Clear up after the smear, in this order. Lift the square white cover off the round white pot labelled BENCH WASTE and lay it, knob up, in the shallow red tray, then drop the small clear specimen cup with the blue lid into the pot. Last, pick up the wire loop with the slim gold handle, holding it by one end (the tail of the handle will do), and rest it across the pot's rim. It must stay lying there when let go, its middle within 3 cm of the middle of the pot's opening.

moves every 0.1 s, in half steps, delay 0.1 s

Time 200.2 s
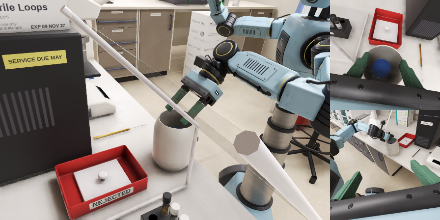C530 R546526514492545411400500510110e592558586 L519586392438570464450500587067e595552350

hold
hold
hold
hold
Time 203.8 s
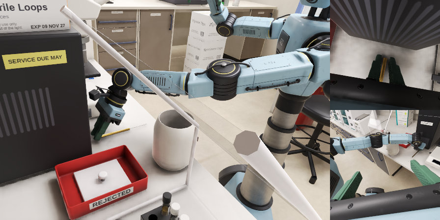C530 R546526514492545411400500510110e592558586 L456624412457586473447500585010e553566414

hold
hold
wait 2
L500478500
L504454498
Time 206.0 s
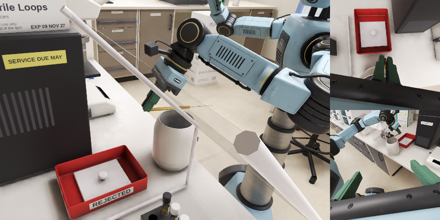C530 R546526514492545411400500510110e592558586 L499579388450586487474500597006e585551355

hold
hold
hold
L501514498
L501530498
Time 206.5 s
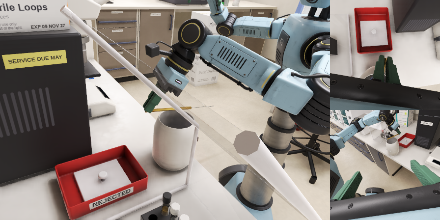C530 R546526514492545411400500510110e592558586 L499580387451586487474500597006e586551355

L498534499
L500528500
L500516500
hold
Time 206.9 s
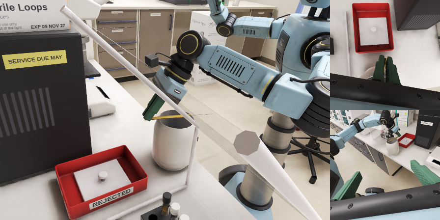C530 R546526514492545411400500510110e592558586 L499586387451586487474500597006e587553354

hold
L500500500500500500522
hold
hold
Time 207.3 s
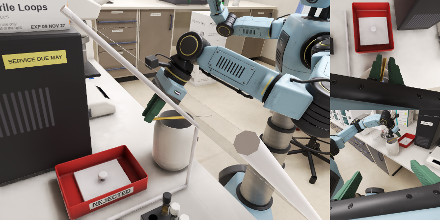C530 R546526514492545411400500510110e592558586 L499587387451586487474500597023e587553354

hold
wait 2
L500482500500500500540
L502462501500500500540
L510440506500500500537
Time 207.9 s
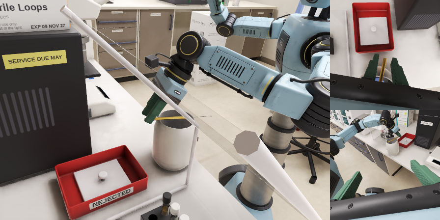C530 R546526514492545411400500510110e592558586 L499585387451586487474500597033e587552354

L521426515
L537428528
L552436537
L557446538e501480498
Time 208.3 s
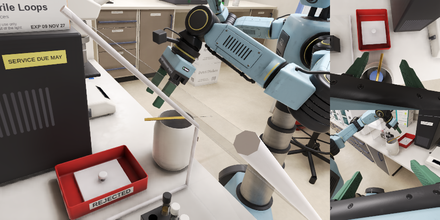C530 R546526514492545411400500510110e592558586 L504571391450586487474500597070e586550355

L553454536
L541466528501500498500
L527478521
L513488510
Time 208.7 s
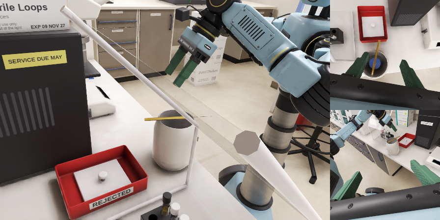C530 R546526514492545411400500510110e593557586 L515561398450586487474500597070e586546355

L505496503
hold
hold
hold
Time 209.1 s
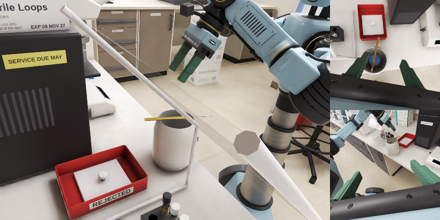C530 R546526514492545411400500510110e593557586 L517559399451586487474500597070e586546355

hold
hold
hold
hold
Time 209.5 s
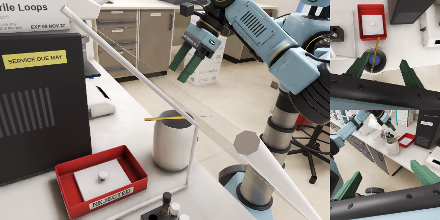C530 R546526514492545411400500510110e592557586 L517559399451586487474500597070e586546355

hold
hold
hold
hold
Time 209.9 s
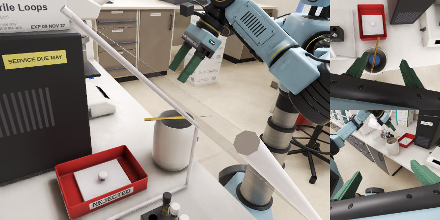C530 R546526514492545411400500510110e592557586 L517559399451586487474500597070e586546355

done
